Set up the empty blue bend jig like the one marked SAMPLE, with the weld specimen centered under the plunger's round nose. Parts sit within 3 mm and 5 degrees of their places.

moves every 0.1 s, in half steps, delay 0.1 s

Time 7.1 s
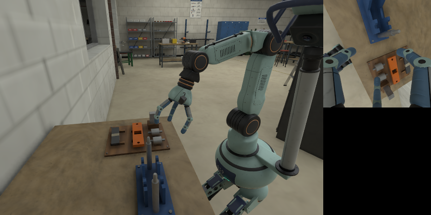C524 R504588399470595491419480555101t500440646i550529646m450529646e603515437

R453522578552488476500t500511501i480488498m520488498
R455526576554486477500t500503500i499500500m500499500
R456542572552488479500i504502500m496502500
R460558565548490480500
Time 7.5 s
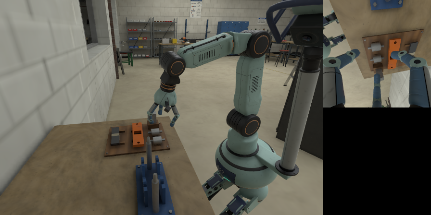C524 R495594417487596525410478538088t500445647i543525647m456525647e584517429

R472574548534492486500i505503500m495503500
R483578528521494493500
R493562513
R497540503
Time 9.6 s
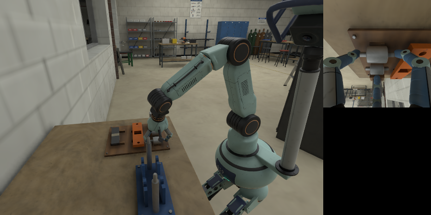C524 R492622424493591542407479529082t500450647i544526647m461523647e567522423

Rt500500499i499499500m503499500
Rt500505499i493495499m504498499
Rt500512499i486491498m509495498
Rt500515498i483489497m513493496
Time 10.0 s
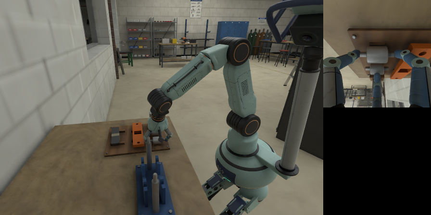C524 R492622424493591542407479529077t500450646i543526646m466520646e567522423

Rm510494497
Rt500516498i482486497m508495498
Ri483485497
Ri483484497
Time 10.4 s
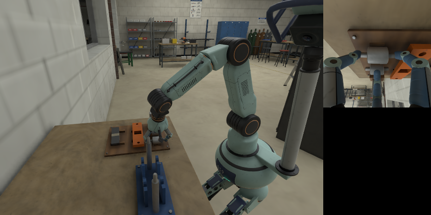C524 R492622424493591542407479529067t500452646i541528646m477513643e567522423

Ri484484497
R499496501
R499480501
R500460503
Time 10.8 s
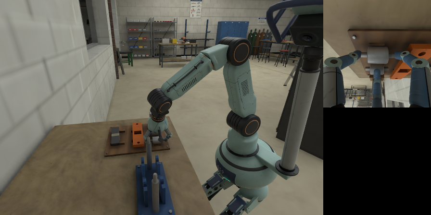C524 R491620424493591542407479529065t500452646i540528646m478512643e568522424

R501436501i485482496
R501412499
R501400493
R501400484497500500500
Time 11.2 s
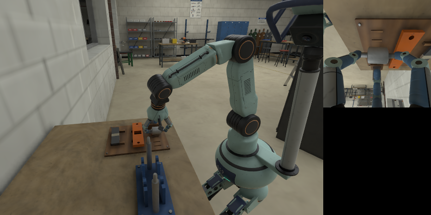C524 R492603424493591542407479529065t500452646i540528646m478512643e574519426

R500408463493500501500i486481497
R500422441489500503500
R500444418483500503500
R499462405479498504500
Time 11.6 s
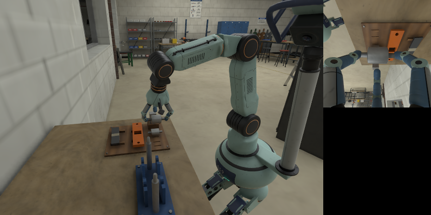C524 R492586411491594534407480531066t500452647i541528647m478512643e576519426

R499472400479498504500i486480496
R500476401479498504500
R500478398477498506500
R500478398477498506500
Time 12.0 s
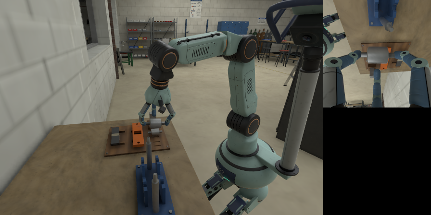C524 R492581389487597519407481532066t500452647i542527647m479512643e574520423

R499480400476498504500
R497484398476498504500
R499498397476498504500
R499516402479498504500
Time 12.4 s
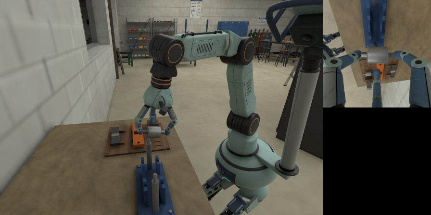C524 R491578366484599503407484534066t500452647i541527647m479512643e570522418

R499544414480498506500
R499568431482498504500
R500582458
R499584476493498501500
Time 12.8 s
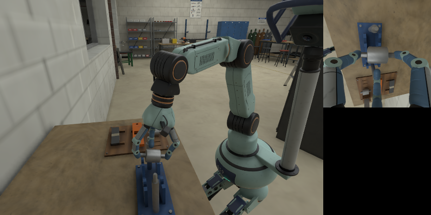C524 R491591351482598492407485535066t500452647i541527647m479512643e567524414

R499568490
R501544499
R501520501i487480496
R500506500
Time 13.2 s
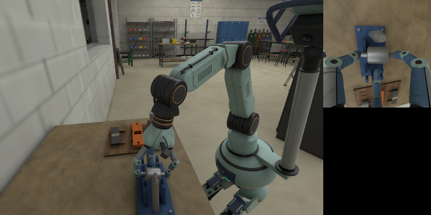C524 R491602349481598491407485534066t500452647i542527647m479512643e566525413

hold
hold
R503504500
R506512497499498501500
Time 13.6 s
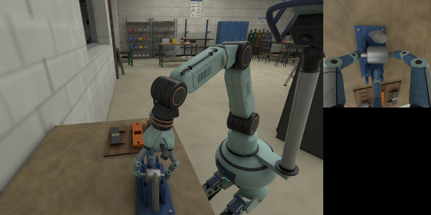C524 R491603349481598491407485534066t500451647i542527647m479512643e566525413

R506514497
R504510499
R504504501499500499500
R507502501499500496500
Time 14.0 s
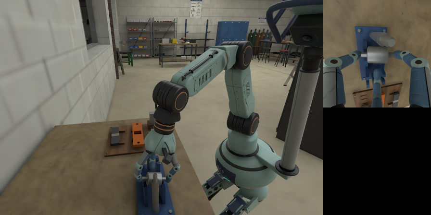C524 R492606349481598490407485533066t500451647i542527647m479512643e566525413

R504500501501498487500
R497502500503498480500
R494504500503500475500
R494506500503500475500
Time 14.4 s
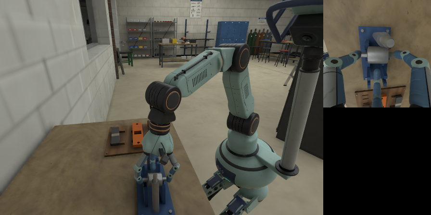C524 R492606349494600492406498533066t500452647i542527647m479512643e561528410

R496512499501500484500
R497518500501500496500
R499518501
R497516500
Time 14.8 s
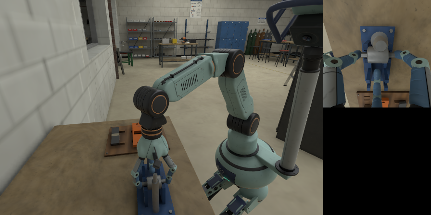C524 R492610349501600493406503533066t500452647i542527647m479512643e557531407

R499512499
R500506500
R501502501
hold
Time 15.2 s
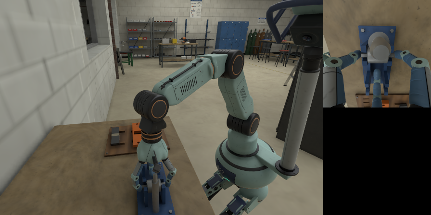C524 R492613349501600493406503533066t500452647i543527647m479512643e557531407

R500498500
hold
R500500500t500511498i487489498
Rt500504500i496495500
R500500500t500499500i501500500m499501500
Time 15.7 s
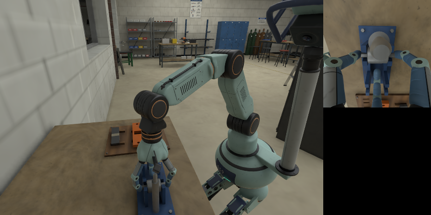C524 R492613349501600493406503533066t500452647i542528647m479512643e557531407

R500500500500500500500t500497500i504500500m497502500
Rt500495500i505501500m495503501
Rt500490500i510503500m479512503
Rt500492500m478513503
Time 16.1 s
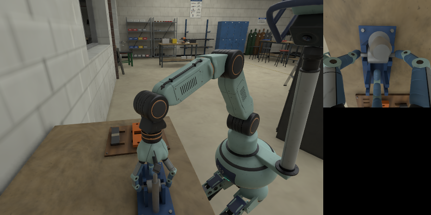C524 R492613349501600493406503533074t500448647i546529647m475514643e556531407

Rt500499500i503500500m481511502
Ri497497500
hold
hold
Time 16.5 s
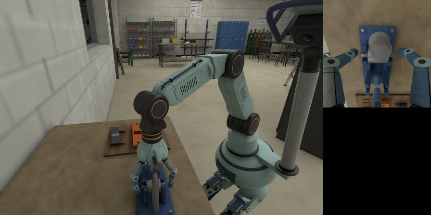C524 R492613349501600493406503533095t500444647i550529647m454527646e556531407

hold
R500480500t500499500m498501501
R500454500
R501428501m498501500
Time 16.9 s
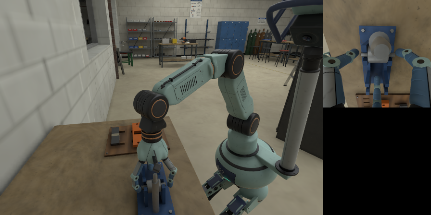C524 R492610349501600493406503533095t500444647i548528647m452528647e557531408

R500408506500498500500
R500402528501490499500
R500412557503480500500
R498442589501468501500
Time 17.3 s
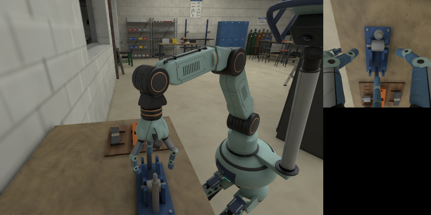C524 R492590353502600493404503528096t500444647i548528647m451528647e560528412

R500478610504462501500
R500494622504458501500
R498498620504456501500
R498498620504456501500
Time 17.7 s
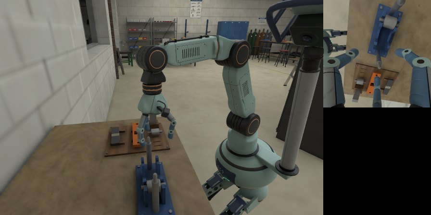C524 R491585377502600495400502498096t500444647i548528647m451528646e568522422

R498498623504456501500
R497502622506458503500
R497506622507458501500
R498520620507458501500
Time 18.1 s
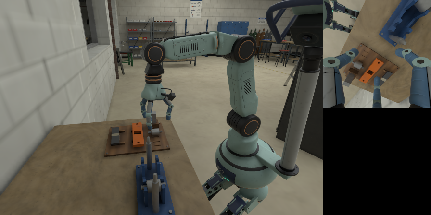C524 R491584404501600497406500466096t500444647i548528647m451528646e575519427

R498540612504460501500
R500564593504466501500
R498586572504474501500
R499594547504484501500
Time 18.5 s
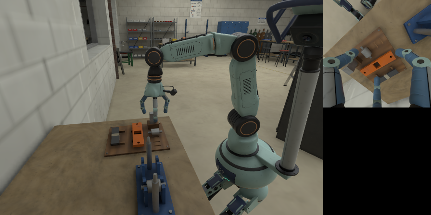C524 R491595427501600499419500441096t500444647i548528647m451528646e576519429

R497590525503492500500
R499570510503496500500
R500544503
R501520499
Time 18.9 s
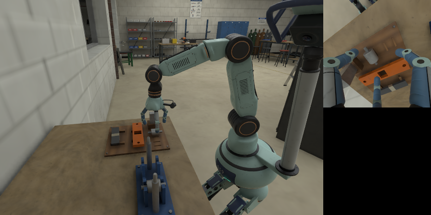C524 R490612432501600501423501436096t500444647i548528647m451528646e572520429

R500508500
hold
hold
R500512500
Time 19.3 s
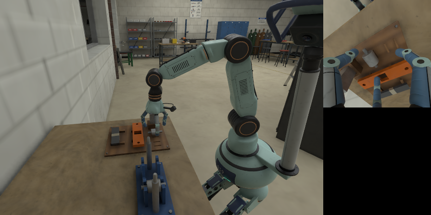C524 R490614432501600501423501436096t500444647i548528647m451528646e571520429

R501528499
R501536499499500499500
R500536500
R499532501
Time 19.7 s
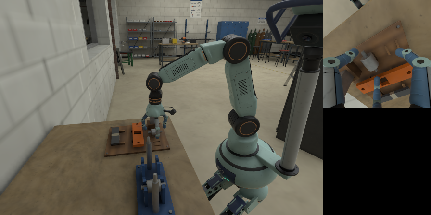C524 R491620431501600500423501436096t500444647i548528647m451528646e569521429

R500524500
R500512500
R500504500
hold
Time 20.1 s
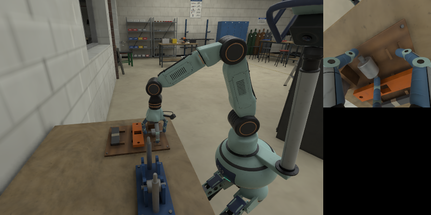C524 R490624431501600500423501436096t500444647i548528647m451528646e567521429

Rt500512500i490495500m511494500
hold
Rt500511500i490495500m511494500
Rt500496500i490494500m499500500
Rt500502499i498498499m503497500
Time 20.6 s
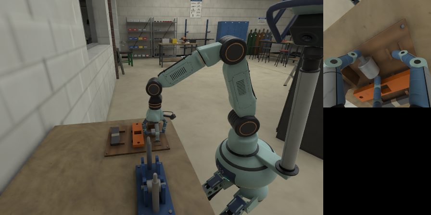C524 R491624432501600500423501436081t500450647i539523647m457526647e567521429

Rt500508499i493496498m510493499
Rt500515498i490494497m516489498
Ri489494497m517489497
Rt500516497i490494497m518487496
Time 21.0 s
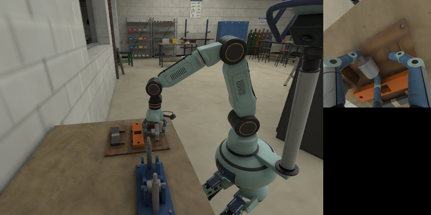C524 R490624432501600500423501436073t500450647i530517645m458526647e567521429

Rm517486496
Rt500515498
Ri499499500m516484496
hold
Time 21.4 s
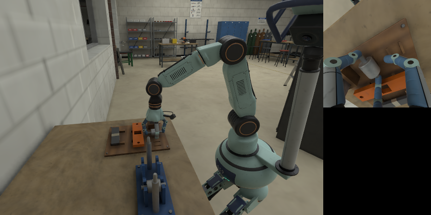C524 R490624432501600500423501436066t500451646i522513643m460528646e567521429

R500490497
R500472497
R501452484499500501500m515483496
R500438460499500504500m513481496
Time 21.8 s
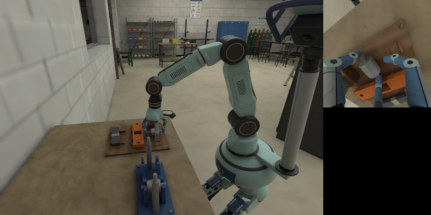C524 R490621431501600500423501436066t500452646i522513643m461529646e570520429

R499430436497500506500
R499434419496500507500
R500440412496500507500
R500440409494500506500m513480496
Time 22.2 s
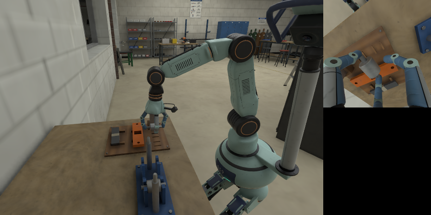C524 R490607416496600498423496436066t500451646i522513643m460528646e576519428

R500440409493498507500
R500442409494498508500
R499440408494500508500
R500440409494500506500
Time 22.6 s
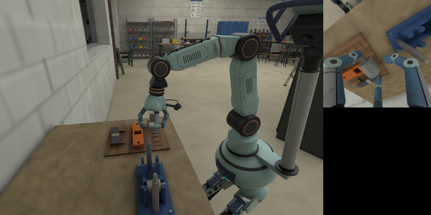C524 R490594396491599495424489436066t500451647i522513643m460527646e577518427

R500446409494500506500m512480496
R499452405494500508500
R499478405494498508500
R500516409493498507500
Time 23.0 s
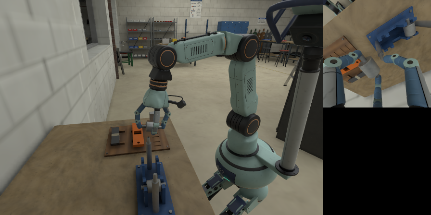C524 R490583375485599491424483437066t500451647i522513643m459527646e574520424

R499550428494500506500
R497576458
R499578482
R500558494499500501500
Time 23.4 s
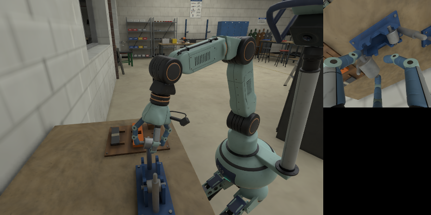C524 R489596362482598489425479437066t500451647i522513643m459526646e570522420

R501532501
hold
hold
hold
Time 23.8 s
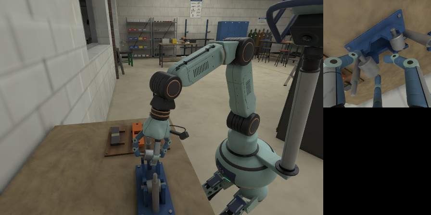C524 R489602361482598488425478437066t500451647i522513643m459526646e570522419

R499506504501500496500
R497510506503502492500
R496512504
R499510501m512480497
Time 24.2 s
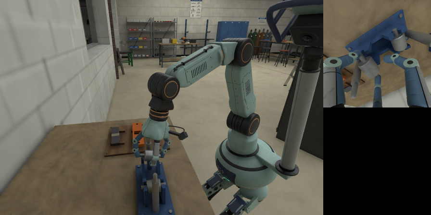C524 R489604362485598489424482438066t500451647i522513643m459526646e567523418

R507506501
R507500501500500497500
R503500500501500487500
R497502500504500479500
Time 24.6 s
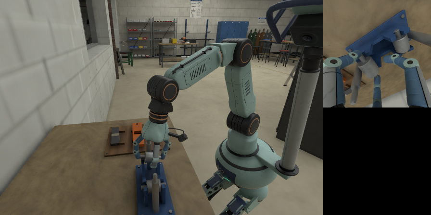C524 R490605362488599489424483438067t500451647i522513643m457525647e566524418

R494506500506500475500m515481496
R494506500506500475500
R494512500504500484500
R494518500
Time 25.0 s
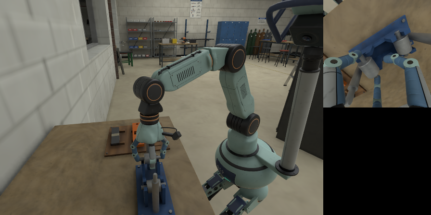C524 R489607362505600493422499437067t500451647i522513643m457526647e558529413

R497520500500502500500
R499518499
R499514501
R499508501
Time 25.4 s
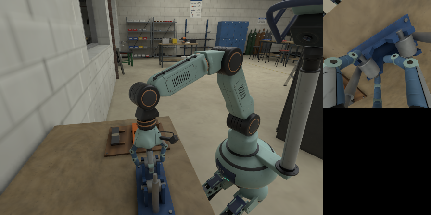C524 R489611362506600493422500438067t500450647i522513643m458526647e557530412

hold
hold
R500498500
hold
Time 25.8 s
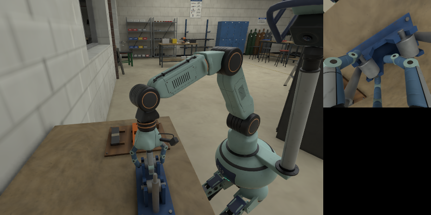C524 R489612362506600493422500438067t500450647i522513643m459526647e557529412

hold
hold
R500498500
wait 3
Rm513484496
R500500500t500507499m506492499
Rt500499500m499500500
Rt500497500i502501500m498501500
Rt500496500i504502500m496502500
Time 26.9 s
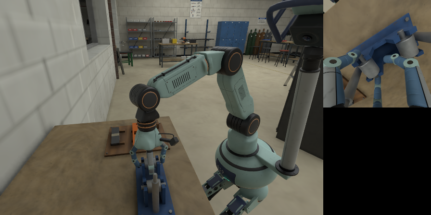C524 R489612362506600493422500438069t500448647i522513643m457527647e557529412

Rt500491500i516509502m492503500
Ri522513503m492503500
Rt500497500i520512503m497500500
Rt500504500m501498500
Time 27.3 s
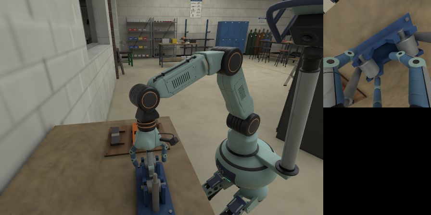C524 R489612362506600493422500438096t500441647i544525646m450529647e557530412

hold
Ri503502500
Ri503502500
Ri504502500
hold
Ri504503500
Rt500501500i501501500
R500488500t500512500i491495500m510494500
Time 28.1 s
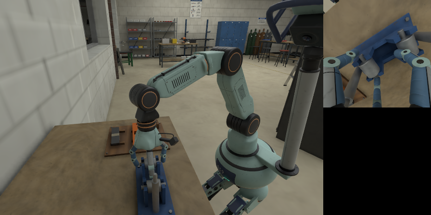C524 R489612362506600493422500438093t500445647i545526646m452528647e557530412

R500466500
R500436500t500506500i496497500m510494500
R501406501t500494500i496498500m497502500
R491396514500502500500t500505499i493496499m505497499
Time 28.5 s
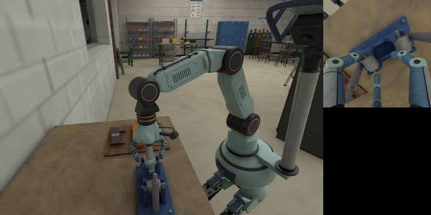C524 R489601362506600493422500438074t500455647i539522647m461522647e558528413

R474398534501506499500t500501500i499500500m501500500
R455436559503510500500t500507499i495497499m509495499
R436492583504514501500t500501500i501500500m501500500
R426530596506518500500t500505499i494497499m506497499
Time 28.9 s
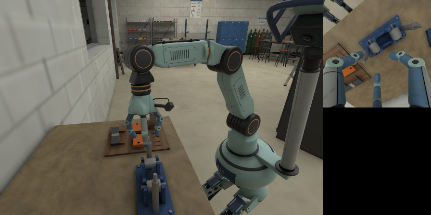C524 R481584372505600493418500442067t500457646i535520646m465521646e555530416

R425544597506518500500t500501500i502501500m498501500
R425548600506518500500i502501501
R428546597504518501500i504502501
R428546595506518503500
